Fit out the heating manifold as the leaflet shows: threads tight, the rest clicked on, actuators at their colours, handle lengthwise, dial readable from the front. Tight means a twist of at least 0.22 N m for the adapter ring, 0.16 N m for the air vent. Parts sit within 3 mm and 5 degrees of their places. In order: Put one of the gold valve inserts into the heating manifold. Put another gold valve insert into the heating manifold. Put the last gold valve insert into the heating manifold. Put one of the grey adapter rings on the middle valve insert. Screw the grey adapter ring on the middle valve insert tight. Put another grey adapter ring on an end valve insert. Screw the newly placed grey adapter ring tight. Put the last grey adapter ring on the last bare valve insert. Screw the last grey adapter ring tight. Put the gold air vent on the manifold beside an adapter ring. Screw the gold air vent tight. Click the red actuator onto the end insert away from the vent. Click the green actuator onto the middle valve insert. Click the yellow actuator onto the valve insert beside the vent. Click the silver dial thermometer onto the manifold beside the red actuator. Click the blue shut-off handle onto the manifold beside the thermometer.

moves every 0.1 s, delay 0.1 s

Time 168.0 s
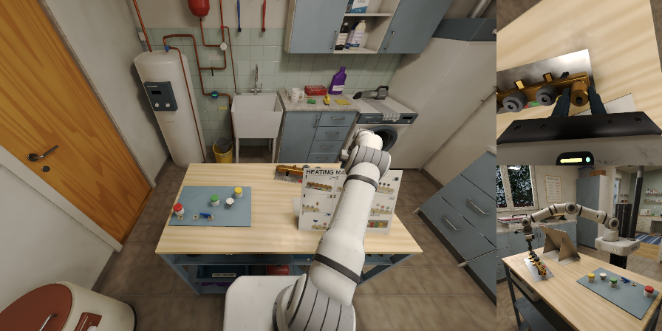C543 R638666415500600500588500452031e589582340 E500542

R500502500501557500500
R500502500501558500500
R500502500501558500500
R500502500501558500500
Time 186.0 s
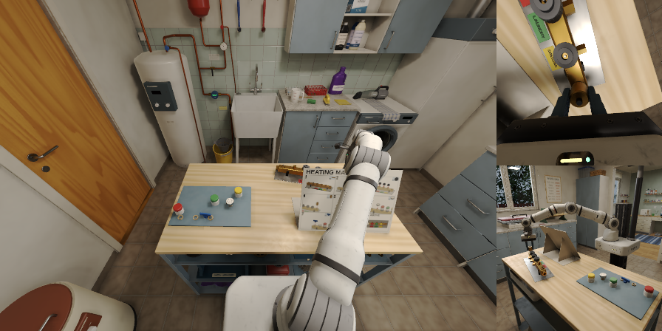C543 R638667415500600500546500589031e589583340 E500542

R500499500500542500500
R500499500500552500500
R500499500500556500500
R500499500500557500500
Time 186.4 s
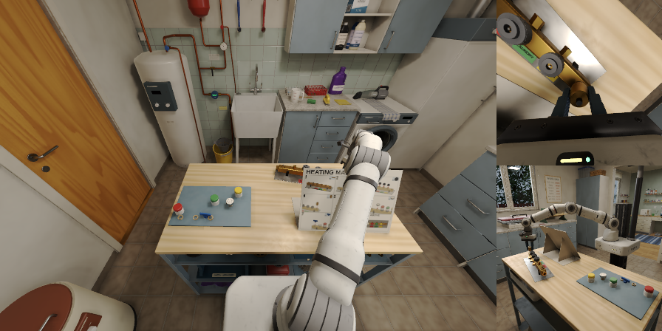C543 R638667415500600500586500552031e589583340 E500542

R500499500500557501500
R500499500500557501500
R500499500500557500500
R500499500501557500500
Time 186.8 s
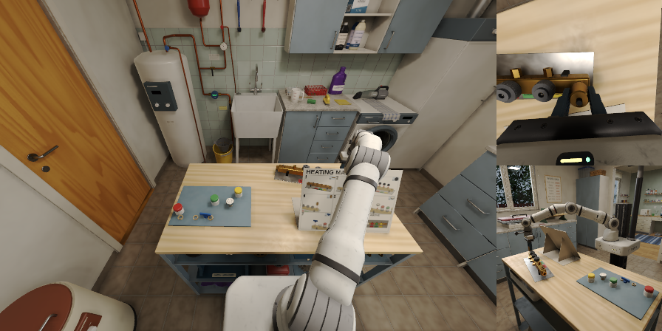C543 R638668415500600500596500472031e589583340 E500542

R500499500501557501500
R500499500501557501500
R500499500501558500500
R500499500501558500500
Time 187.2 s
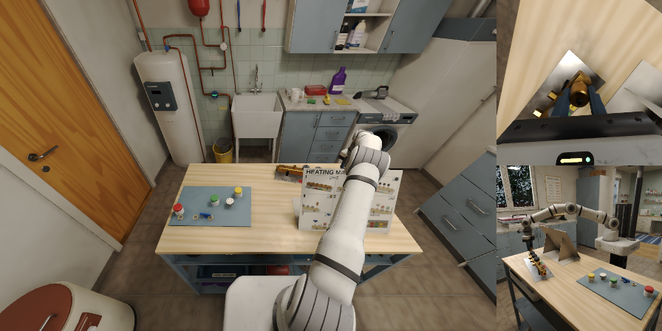C543 R638668415500600500544500410031e589583340 E500542

R500499500501557500500
R500499500501557500500
R500499500501557500500
R500499500501557500500
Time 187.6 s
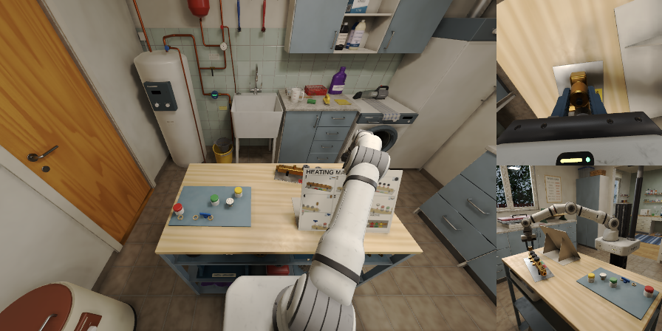C543 R638668415500600499462500407031e589583340 E500542

R500499500501557500500
R500499500501557500500
R500499500501555500500
R500499500501550500500
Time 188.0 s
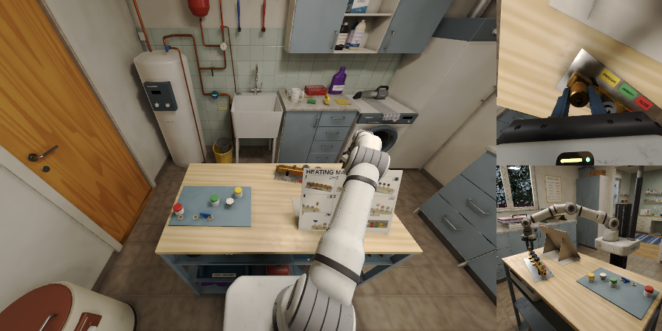C543 R638668415500600499406500465031e589583340 E500542

R500499500501537500500
R500499500501519500500
hold
hold
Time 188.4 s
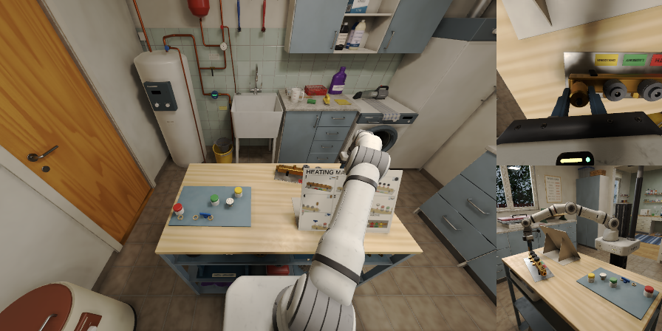C543 R638668415500600500401500516031e589583340 E500542

hold
hold
hold
R500498500
hold
hold
R500498500500501500511
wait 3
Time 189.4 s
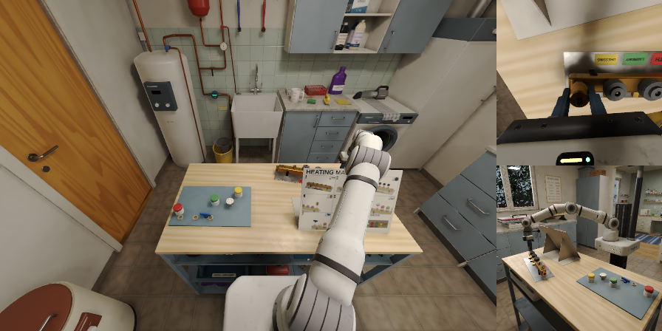C543 R638668415500600500401500516031e589583339 E500542

hold
hold
R500497499
R500490499
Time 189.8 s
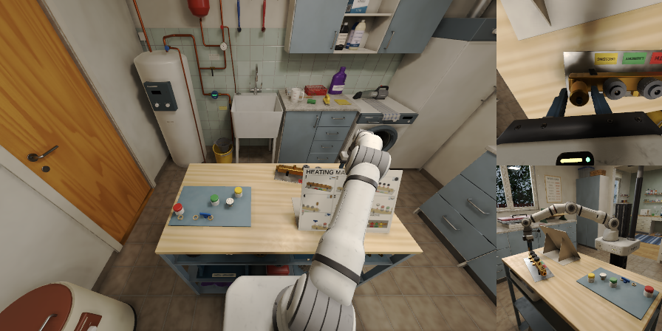C543 R638667415500600501402500517042e589582340 E500542

R499477499
R498464499
R493454499500499500500
R485452499500497500500
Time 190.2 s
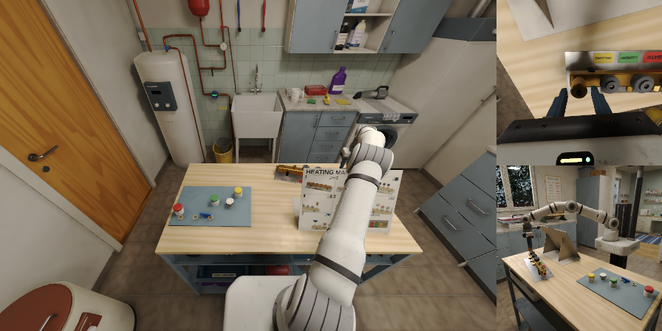C543 R638658415500600501402500517042e588578338 E500542

R471462498500495500516
R456483496499493500500
R446498496499491500500
R444505496500490500500
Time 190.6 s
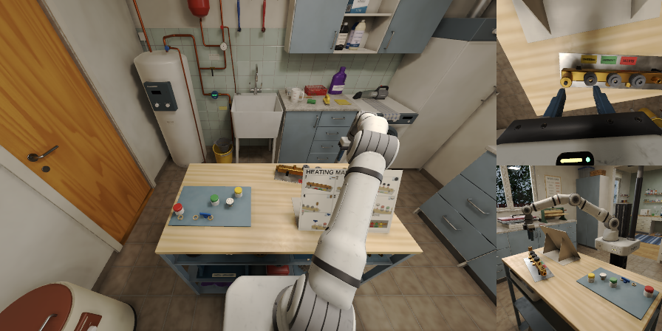C543 R626644414500600500401500511054e580565335 E500542

R444506496500490500500
R444506495500491500500
R444506496500491501500
R444506496500490501500
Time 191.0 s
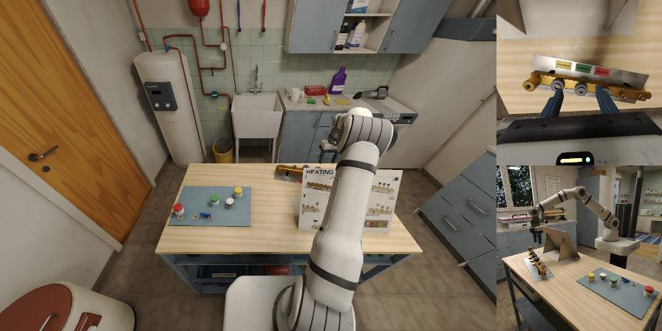C543 R602646413501600500400501496058e568554332 E500542

R444506496500490500500
R444506496500490500500
R444506496500491501500
R445505496500491501500
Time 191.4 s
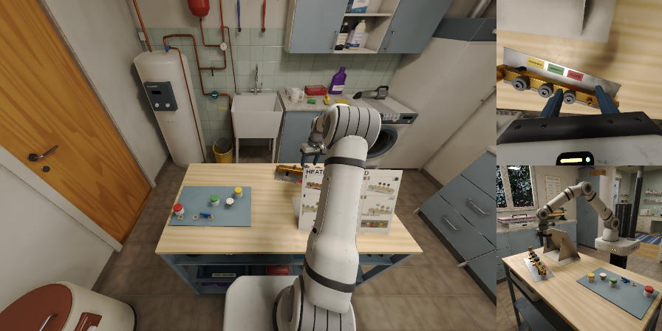C543 R579649411501600501402501482058e557548331 E500542

R445506495500490500500
R444506494500490500500
R444506493499490500500
R445506492499490501500
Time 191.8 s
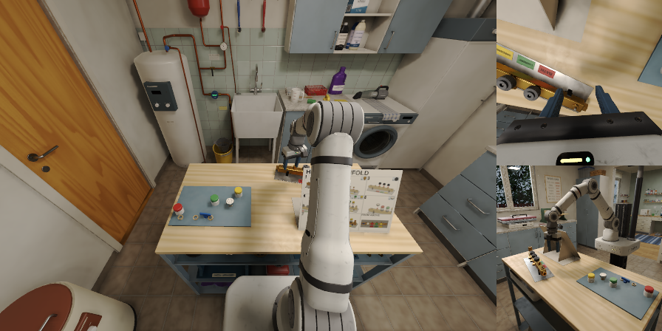C543 R555651410501600501405501468058e546544330 E500542

R445506491500490501500
R445506490500491500500
R445506489500491500500
R445506488500490501500
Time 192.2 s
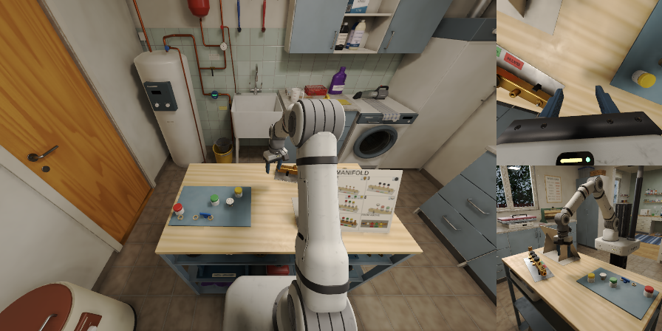C543 R532654406501600500411501455058e535543329 E500542

R446506487500490501500
R446506486500490500500
R446507484500490500500
R446506484500490501500
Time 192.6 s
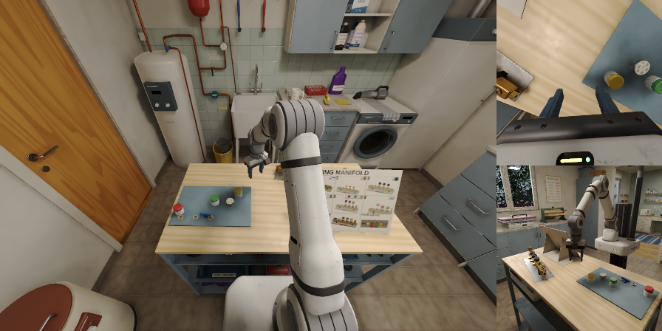C543 R508657401501600500418501442058e524543327 E500542

R447506483500491501500
R447506482500491500500
R447506481500490500500
R447505481500490501500
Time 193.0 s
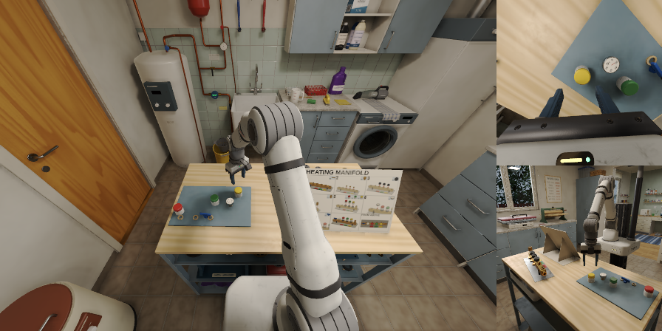C543 R486660394501600500427501432058e513544325 E500542

R448506480500490501500
R448506480500490500500
R448506479500491500500
R448506479500491501500
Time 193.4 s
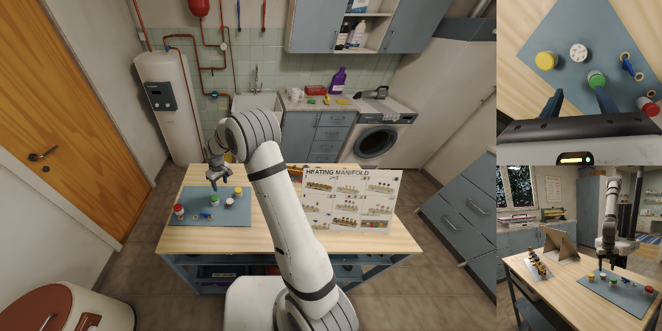C543 R463662386501600501438501421058e501546322 E500542

R449506480499490501500
R448506480500490500500
R447506480500490500500
R447506479500490501500
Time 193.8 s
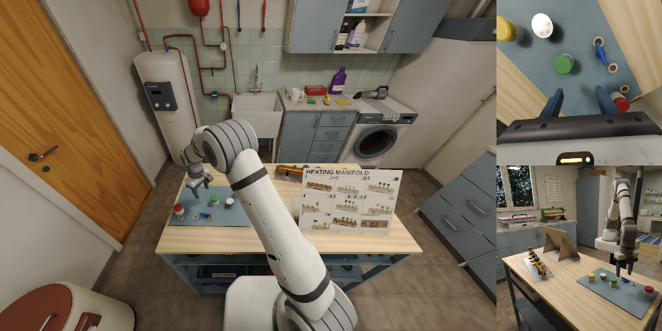C543 R441665378501600500450501414058e489551319 E500542

R450507480500491501500
R454508482500492500500
R464508486500493500500
R478510491
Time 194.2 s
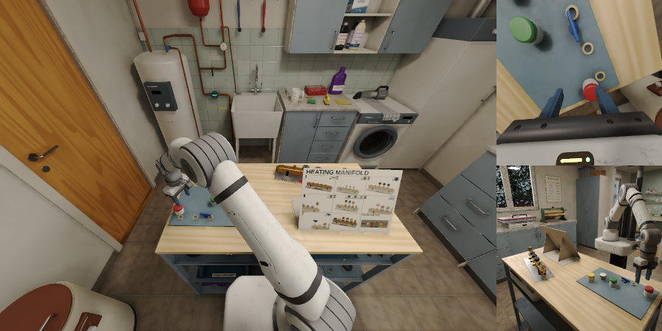C543 R420668370501600500462501408058e478559316 E500542

R490509496500498501500
hold
hold
hold
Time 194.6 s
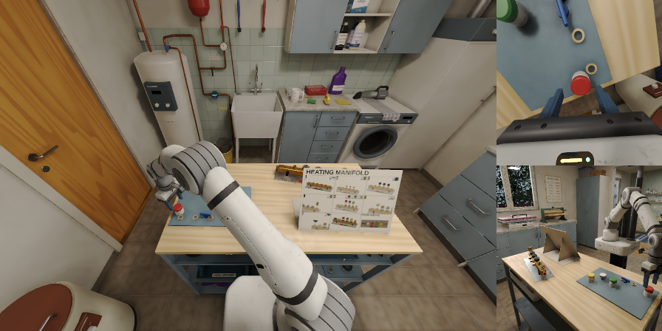C543 R414671367500600500466501406058e474562316 E500542

hold
R500500500
hold
R500501500
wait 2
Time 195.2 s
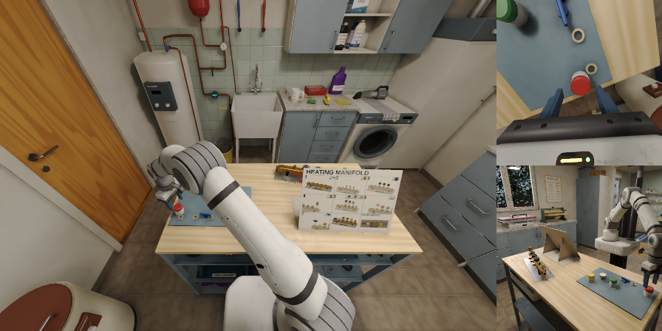C543 R414671367500600500466500406058e474562316 E500542

hold
R500503499
R499508498
R499516498
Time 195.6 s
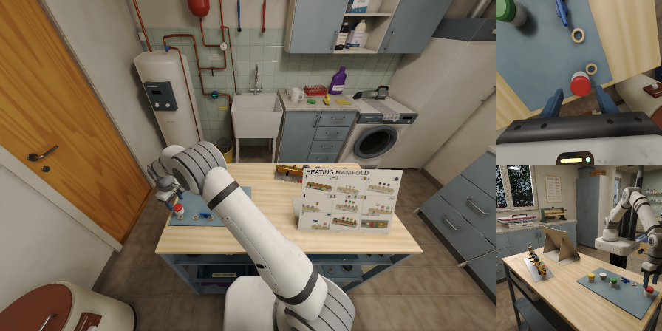C543 R414672367500600500466500406058e474563316 E500542

R500520499
R500518500
R500512500
R500505500
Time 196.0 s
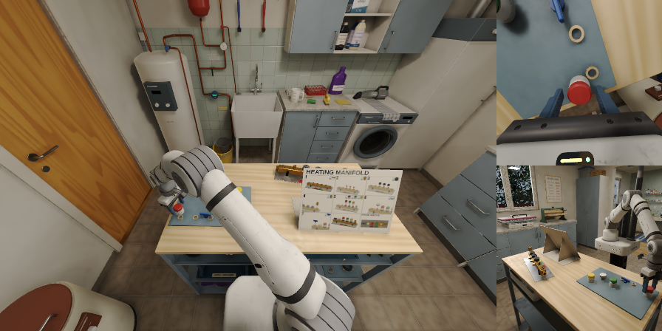C543 R414680367500600500466500406058e472566317 E500542

hold
hold
R500500500500500500460
R500500500500500500460
R500500500500500500460
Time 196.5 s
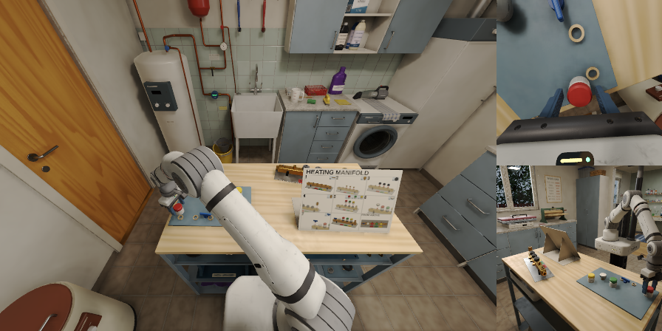C543 R414681367500600500466500406058e471567317 E500542

R500499500500500500460
R500499500500500500460
R500499500500500500490
R500500499500500500490
R500500499500500500490
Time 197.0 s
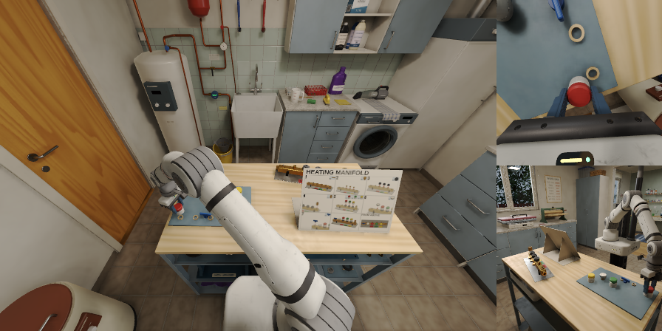C543 R414681367500600500466500406041e471567317 E500542

hold
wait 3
R500493500
R502485501
R512474504500502500500
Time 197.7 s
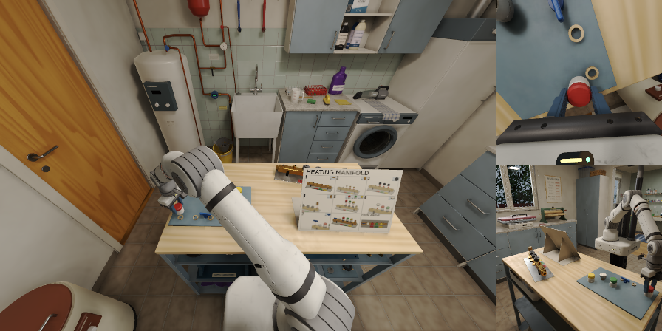C543 R414679367500600500466500406041e472567317 E500542

R524469508500505500500
R537473513500508500500
R546481517500509500500
R551489518499510500500
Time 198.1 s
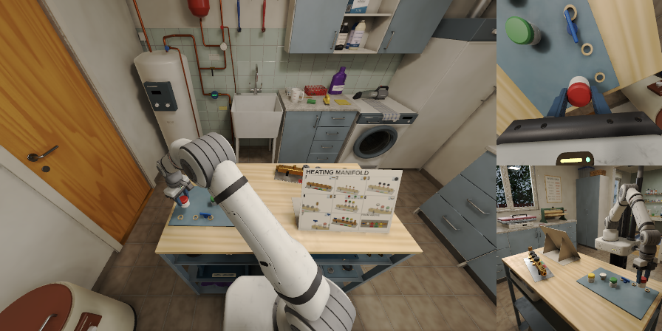C543 R425668371500600501458500409041e479558317 E500542

R553493518500511499500
R553495519500511499500
R553495519500510500500
R553494519500510500500
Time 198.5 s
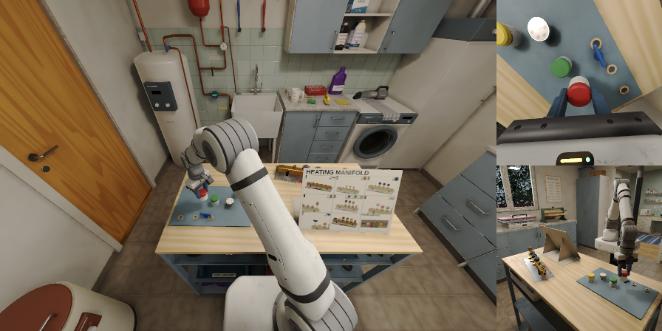C543 R447665379500600500444500417041e491550319 E500542

R553494518500510499500
R552495519500511499500
R553496519500511500500
R553495519500510500500
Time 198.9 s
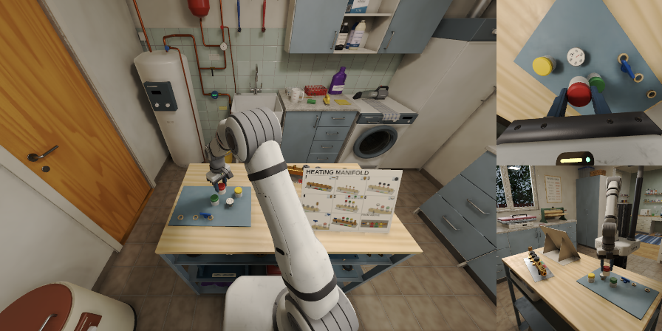C543 R470663386500600500432500426041e503546322 E500542

R553494518500510499500
R552494518500511499500
R553495518500511500500
R553495519500510500500
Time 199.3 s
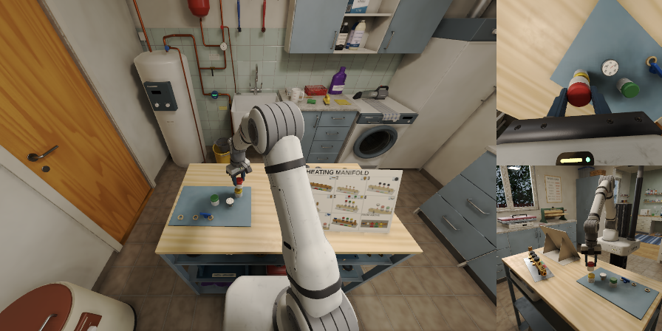C543 R492661394500600500422500438041e514543325 E500542

R553495519500510499500
R552495519501510499500
R552495518501511500500
R553495518500511500500
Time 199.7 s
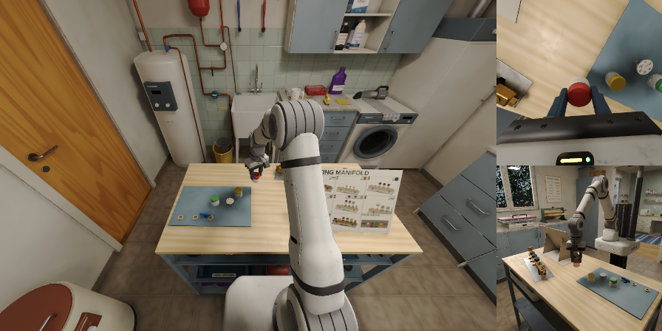C543 R515659402500600500413500450041e525543328 E500542

R553495519500510499500
R552495519500510499500
R552495518500511500500
R553494518500511500500
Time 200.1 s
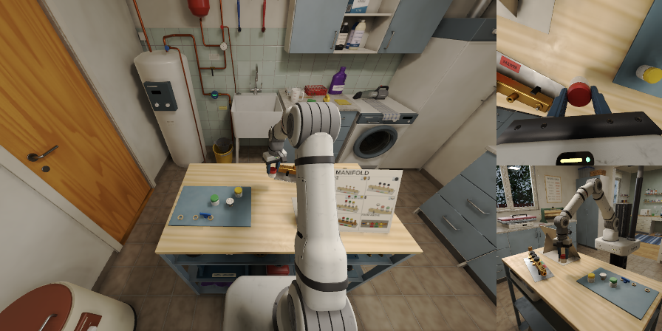C543 R537657409500600500407500464041e536546331 E500542

R553494519500510500500
R552495519500510499500
R552495519501511499500
R553495519501511500500
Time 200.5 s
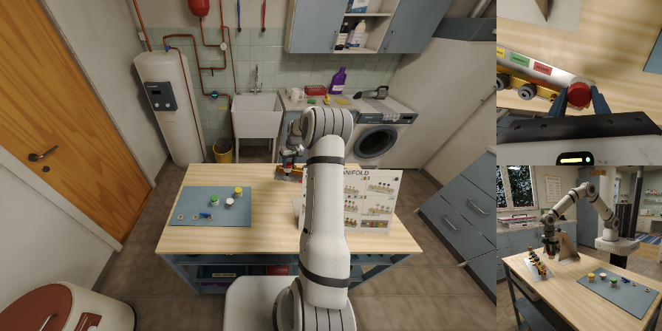C543 R559655417500600500402500479041e547551335 E500542

R552496518500510500500
R549498517500509500500
R543500516500509499500
R531503511500506499500
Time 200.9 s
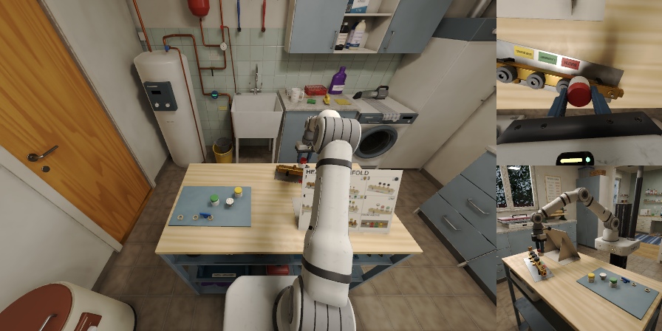C543 R581654424499600500400499494041e558559340 E500542

R519505506500504500500
R508503503
hold
hold
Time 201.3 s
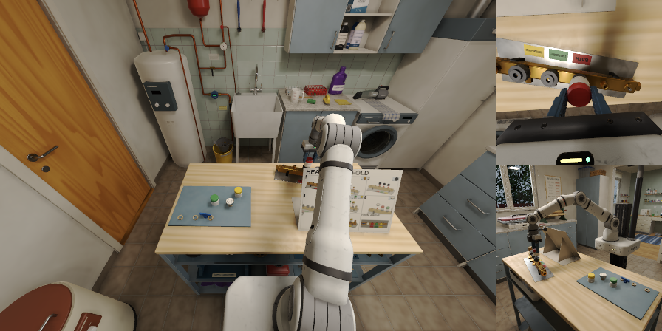C543 R588656427500600500400500499041e563565343 E500542

R499500499
hold
R500503501
R500506503
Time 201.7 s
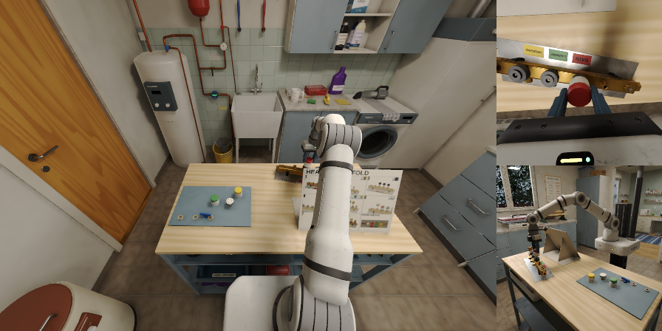C543 R588656427500600500400500499041e563565343 E500542

R499509503
R499510501
R500510500
R500510499
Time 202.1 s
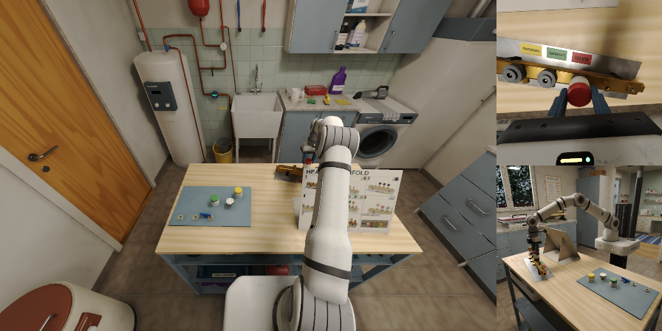C543 R588660428500600500400500499041e563567344 E500542

R500511499500500500500
R500514499
R500514500
hold
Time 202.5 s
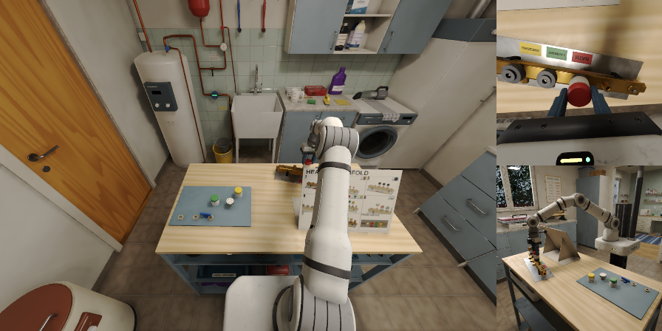C543 R588660429500600501400500499041e563568345 E500542

R500509499
R500505499
R500500499
R500497499
